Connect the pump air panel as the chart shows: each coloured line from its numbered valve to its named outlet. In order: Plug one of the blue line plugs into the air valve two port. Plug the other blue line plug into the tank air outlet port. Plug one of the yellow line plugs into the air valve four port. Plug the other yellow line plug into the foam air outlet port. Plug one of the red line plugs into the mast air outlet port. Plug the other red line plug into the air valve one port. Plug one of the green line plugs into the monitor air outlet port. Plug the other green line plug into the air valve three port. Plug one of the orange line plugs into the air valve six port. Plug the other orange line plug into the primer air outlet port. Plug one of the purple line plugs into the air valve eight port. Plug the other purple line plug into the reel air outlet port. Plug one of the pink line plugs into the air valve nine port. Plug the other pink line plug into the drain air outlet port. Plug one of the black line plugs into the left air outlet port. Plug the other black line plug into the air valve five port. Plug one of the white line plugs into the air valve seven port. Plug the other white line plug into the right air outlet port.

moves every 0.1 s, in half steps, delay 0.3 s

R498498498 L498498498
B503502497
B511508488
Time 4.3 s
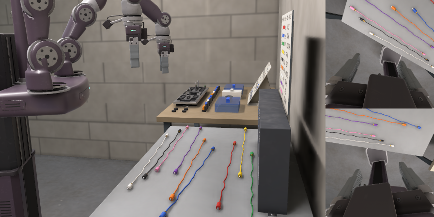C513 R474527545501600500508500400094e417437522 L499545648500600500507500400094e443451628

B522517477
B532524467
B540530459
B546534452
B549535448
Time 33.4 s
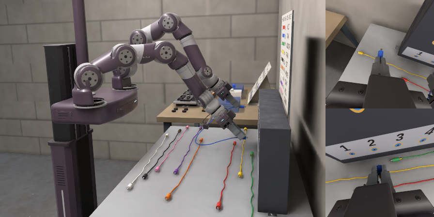C513 R581612604568571481474500404012e497519602 L585590651570570512501516401002e508491655

L504554538491468496500
L504562538491468496500
L503570536490470494500
L501580529493476496500
L499582521495484497500
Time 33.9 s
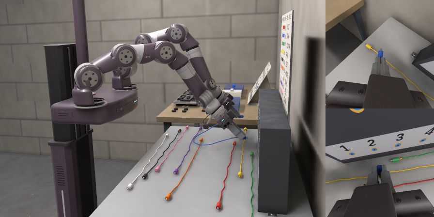C513 R581612604568571481474500404012e497519602 L587605662565571527532507405002e516503655

L496552509497492497500
L496516501
hold
hold
hold
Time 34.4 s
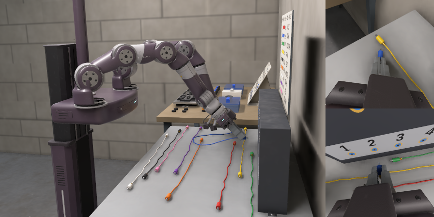C513 R581612604568571481474500404012e497519602 L588625670561571535550500413002e523521656

hold
L499498498
L499496498
hold
hold
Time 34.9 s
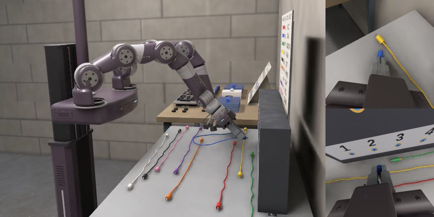C513 R581612604568571481474500404012e497519602 L588625670562570535550500413002e523521656

hold
hold
hold
hold
L498498499500500500527
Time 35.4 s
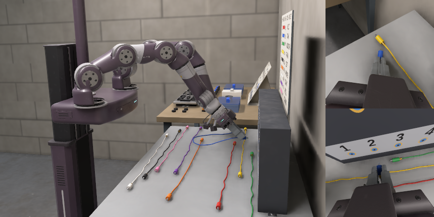C513 R581612604568571481474500404012e497519602 L588625669562570535550500413002e523521656

hold
hold
hold
L498496499
L493480496
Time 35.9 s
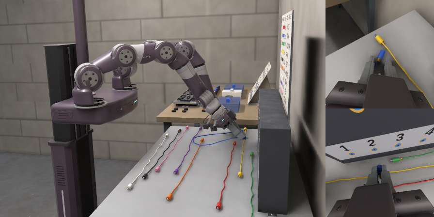C513 R581612604568571481474500404012e497519602 L588625669562571535550500413029e523521656

L485456491
L481444491
L481442491501500502500
L486458493
hold
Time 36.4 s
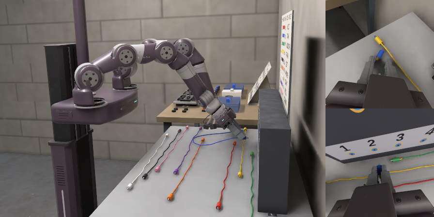C513 R581612604568571481474500404012e497519602 L587621669562570535549499413029e521517656

hold
hold
hold
hold
hold
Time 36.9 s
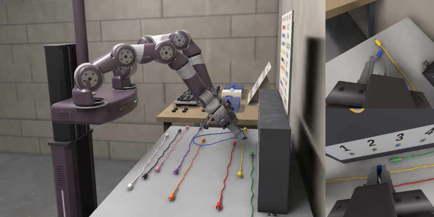C513 R581612604568571481474500404012e497519602 L584612667561571535549500413029e518509655

R497498497 L497496497 B500501500
R496498493 L496496493 B500503500
R493498487 L495498489 B500505500
R492498484 L492498486 B500507500
R493496481 L491498482 B501510500
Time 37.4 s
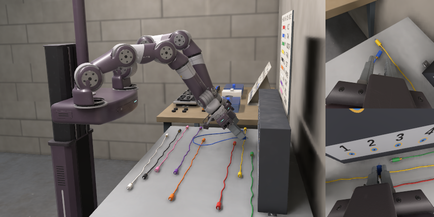C513 R581612604568571481474500404012e497519602 L584612667561571535549500413029e518509655

R490498478 L492498477 B501512500
R490498476 L491500475 B501513500
R489498472 L489498474 B501514500
R488498470 L488496470 B501515500
R486498471 L488498470 B500516500
